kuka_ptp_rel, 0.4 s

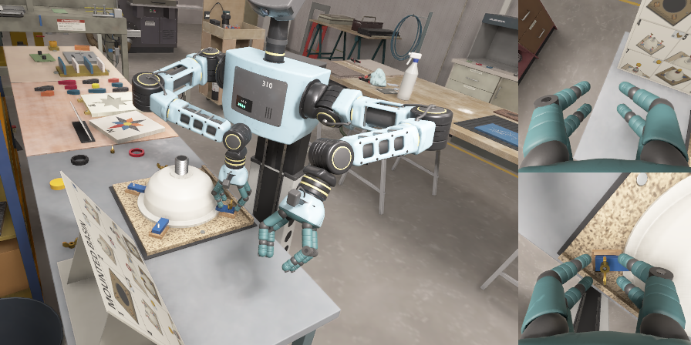R joints 82 5 -102 110 -102 80 -6, 283 65 61, 0 1 -100, 40 -92 -1, 35, tips 18 -26 131, 19 25 131, -19 26 131, -19 -26 131. L joints -37 103 36 110 -102 52 -55, 555 384 231, 61 -1 -79, -1 -100 0, 38, tips 18 27 131, 19 -27 131, -19 -27 131, -19 27 130. Torso joints 772. Base. Camera 1037 600 712, -74 -45 -50, -57 81 13

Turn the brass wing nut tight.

R: PTP_REL {A1 2.62, A2 -0.81, A3 -1.89, A4 -0.30, A5 2.03, A6 -2.38, A7 -44.84}
R: GRIP(34.4)
L: GRIP(37.5)
